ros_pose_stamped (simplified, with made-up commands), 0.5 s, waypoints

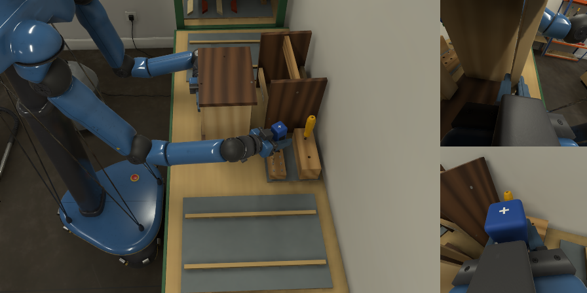R 764 -190 194, 81 48 -34, 51 -86 0, 46. L 484 2 137, 3 -96 -29, -100 -3 -1, 15. Base. Camera 526 -1026 1278, 1 59 -80, 100 -2 0
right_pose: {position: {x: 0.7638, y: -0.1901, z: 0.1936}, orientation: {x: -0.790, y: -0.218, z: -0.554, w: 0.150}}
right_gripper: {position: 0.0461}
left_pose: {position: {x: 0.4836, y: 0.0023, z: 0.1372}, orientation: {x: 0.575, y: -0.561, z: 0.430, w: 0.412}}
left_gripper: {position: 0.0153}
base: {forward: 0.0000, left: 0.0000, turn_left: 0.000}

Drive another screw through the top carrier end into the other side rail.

right_pose: {position: {x: 0.7640, y: -0.1902, z: 0.2129}, orientation: {x: -0.791, y: -0.218, z: -0.551, w: 0.151}}
right_gripper: {position: 0.0366}
left_pose: {position: {x: 0.4839, y: 0.0020, z: 0.1359}, orientation: {x: 0.575, y: -0.561, z: 0.430, w: 0.412}}
left_gripper: {position: 0.0003}
base: {forward: -0.0001, left: 0.0000, turn_left: 0.000}
